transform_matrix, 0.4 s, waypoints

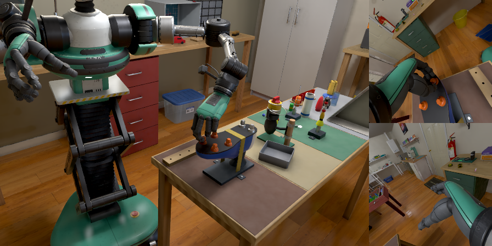R 527 -187 408, 63 56 -54, 70 -72 6, 96, tips 15 -12 123, 21 106 124, 4 106 125, -13 107 122, -28 104 102. L 517 210 172, -1 1 -100, -33 95 1, 21, tips 15 -29 125, 24 -65 125, 7 -65 125, -10 -41 64, -22 -40 57. Base. Camera 1136 -254 614, -75 47 -46, 51 86 5
right matrix: 0.348 0.696 0.628 0.527 0.412 -0.715 0.564 -0.187 0.842 0.063 -0.536 0.408; gripper: 0.096; thumb: 0.015 -0.012 0.123; index: 0.021 0.106 0.124; middle: 0.004 0.106 0.125; ring: -0.013 0.107 0.122; little: -0.028 0.104 0.102
left matrix: -0.945 -0.326 -0.015 0.517 -0.327 0.945 0.009 0.210 0.011 0.014 -1.000 0.172; gripper: 0.021; thumb: 0.015 -0.029 0.125; index: 0.024 -0.065 0.125; middle: 0.007 -0.065 0.125; ring: -0.010 -0.041 0.064; little: -0.022 -0.040 0.057
base: 0.000 0.000 0.000

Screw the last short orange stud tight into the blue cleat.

right matrix: 0.350 0.695 0.628 0.527 0.412 -0.716 0.563 -0.187 0.841 0.062 -0.537 0.409
left matrix: -0.526 -0.850 -0.013 0.517 -0.850 0.526 -0.003 0.207 0.010 0.010 -1.000 0.173; gripper: 0.020; thumb: 0.015 -0.029 0.124; index: 0.024 -0.064 0.125; ring: -0.010 -0.041 0.066; little: -0.022 -0.040 0.059
